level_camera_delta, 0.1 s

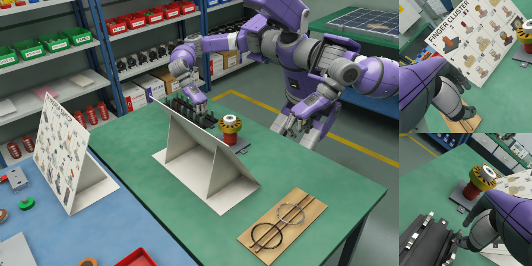R -47 718 1156, 0 100 0, 64 0 -77, 11, tips 15 28 124, 15 65 125, 7 44 74, -10 40 66. L 282 590 807, 0 100 0, 97 1 26, 33, tips 15 -22 124, 24 -71 125, 6 -71 125, -10 -40 66. Base. Camera 794, -4 58 81, 100 7 0

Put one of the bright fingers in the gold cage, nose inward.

R500510500500500500501t500500500i500500500m500500500r500500499 L500500500500500500501t500500500i500500500m500500500r500500500 B500500500
